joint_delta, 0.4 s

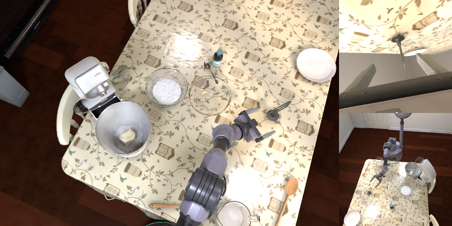R joints 4 56 81 -121 39 124, 753 -183 118, 68 -56 -47, 64 77 0, 110. Torso joints 42. Camera 206 36 1302, 33 14 -93, 39 -92 0

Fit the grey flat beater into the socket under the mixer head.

R502576395500511477465
